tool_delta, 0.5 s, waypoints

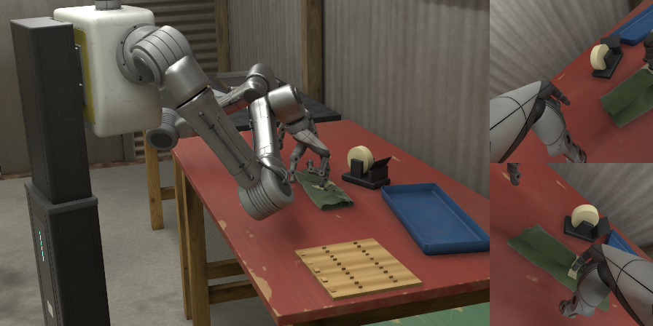R 140 642 1824, -25 96 -12, 95 27 15, 43, tips 13 13 134, 16 97 133, 7 47 80, -10 43 72. L 137 605 2047, 0 100 0, -99 0 -15, 65, tips 10 5 133, 16 -107 136, 7 -47 80, -11 -44 71. Base. Camera 680, -1 31 95, 100 4 0

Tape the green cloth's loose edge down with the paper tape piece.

R499494503502500500496t500499500i500492503m500500500r500500500 L500499500500500500501t500500500i500500500m500500500r500500500 B500500500
